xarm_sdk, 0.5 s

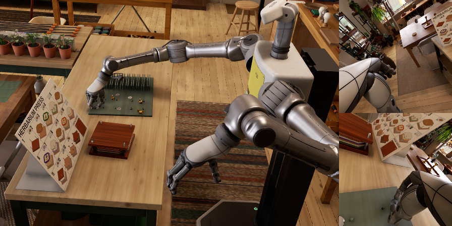R 815 -304 17, 0 0 -100, 69 72 0, 4, tips 17 36 123, 19 66 124, 7 47 74, -11 44 66. L 404 614 408, 0 0 -100, -97 -26 0, 104, tips 9 10 133, 25 -112 135, 6 -113 135, -11 -113 131. Base. Camera 507 1358 1107, -3 -83 -55, -100 0 6
right.set_servo_cartesian([815.5, -303.6, 16.9, 180.0, 0.0, 136.1])
right.set_gripper_position(34)
right.move_thumb(17.3, 36.4, 122.6)
right.move_index(18.6, 66.4, 123.5)
right.move_middle(6.9, 47.2, 73.9)
right.move_ring(-10.8, 43.7, 66.1)
left.set_servo_cartesian([403.6, 614.5, 408.0, 179.8, -0.2, -74.9])
left.set_gripper_position(850)
left.move_thumb(8.8, 9.9, 133.1)
left.move_index(24.9, -112.4, 134.9)
left.move_middle(6.5, -112.6, 135.3)
left.move_ring(-11.4, -113.2, 131.3)
base.move(0.0, 0.0, 0.0)

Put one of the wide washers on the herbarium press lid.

right.set_servo_cartesian([814.4, -303.1, 40.1, 180.0, 0.0, 136.2])
right.set_gripper_position(0)
right.move_thumb(17.3, 41.5, 120.6)
right.move_index(19.4, 61.1, 121.9)
right.move_middle(7.0, 48.3, 70.1)
right.move_ring(-10.8, 45.0, 62.2)
left.set_servo_cartesian([403.1, 614.7, 408.3, 179.9, -0.2, -74.9])
base.move(0.2, 0.0, 0.0)
